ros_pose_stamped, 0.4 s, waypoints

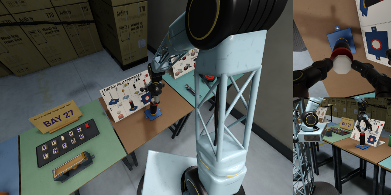R 555 250 1004, 0 0 -100, 91 42 0, 35, tips 0 -30 175, 30 97 176, 0 29 178, -30 95 176. Camera 15 216 1709, 61 10 -79, 16 -99 0
pose: {position: {x: 0.5552, y: 0.2497, z: 1.0039}, orientation: {x: -0.541, y: -0.841, z: -0.002, w: 0.001}}
gripper: {position: 0.0354}
thumb: {thumb_x: 0.0000, thumb_y: -0.0302, thumb_z: 0.1755}
index: {index_x: 0.0303, index_y: 0.0968, index_z: 0.1755}
middle: {middle_x: 0.0000, middle_y: 0.0285, middle_z: 0.1776}
ring: {ring_x: -0.0303, ring_y: 0.0952, ring_z: 0.1760}

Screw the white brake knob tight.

pose: {position: {x: 0.5579, y: 0.2480, z: 1.0041}, orientation: {x: -0.835, y: -0.551, z: 0.000, w: -0.001}}
gripper: {position: 0.0209}
thumb: {thumb_x: 0.0000, thumb_y: -0.0096, thumb_z: 0.1684}
index: {index_x: 0.0303, index_y: 0.0945, index_z: 0.1763}
middle: {middle_x: 0.0000, middle_y: -0.0026, middle_z: 0.1653}
ring: {ring_x: -0.0303, ring_y: 0.0940, ring_z: 0.1763}
